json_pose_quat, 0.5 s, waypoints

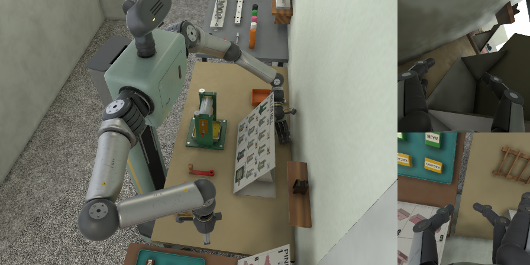R 391 -369 198, 0 0 -100, -46 89 0, 36, tips 0 -28 145, 23 102 129, 0 26 147, -23 102 129. L 544 234 90, 26 -93 -25, -51 -35 78, 119, tips 0 44 143, 23 -62 147, 0 -93 137, -23 -81 144. Base. Camera 559 -730 1277, -26 57 -78, 93 36 -5
{"right": {"position": [0.391, -0.369, 0.198], "rotation": [0.000, 0.237, -0.971, 0.001], "gripper": 0.036, "thumb": [0.000, -0.028, 0.145], "index": [0.023, 0.102, 0.129], "middle": [0.000, 0.026, 0.147], "ring": [-0.023, 0.102, 0.129]}, "left": {"position": [0.544, 0.234, 0.090], "rotation": [0.551, 0.779, -0.140, 0.265], "gripper": 0.119, "thumb": [0.000, 0.044, 0.143], "index": [0.023, -0.062, 0.147], "middle": [0.000, -0.093, 0.137], "ring": [-0.023, -0.081, 0.144]}, "base": [0.000, 0.000, 0.000]}

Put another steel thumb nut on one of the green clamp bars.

{"right": {"thumb": [0.000, -0.028, 0.144], "middle": [0.000, 0.026, 0.146], "ring": [-0.023, 0.102, 0.130]}, "left": {"position": [0.537, 0.262, 0.089], "rotation": [0.551, 0.780, -0.138, 0.263], "gripper": 0.120, "middle": [0.000, -0.094, 0.136], "ring": [-0.023, -0.084, 0.142]}}
